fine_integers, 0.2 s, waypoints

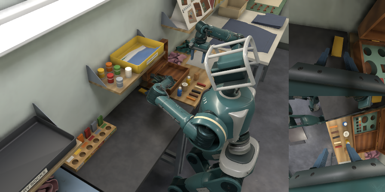R 311 -304 1082, 0 -1 -100, 100 -1 0, 58. L 556 -149 835, 70 -8 -71, -12 -99 0, 47. Base. Camera -134 1045 1958, 40 -65 -65, -85 -52 0
31087,-30389,108160,22246,22108,-34,5818,55561,-14923,83535,28564,-1760,11854,4681,0,0,0

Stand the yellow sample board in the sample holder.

31108,-30383,108153,22246,22108,-35,5818,55960,-14920,83129,28557,-1765,11865,4680,1,0,0
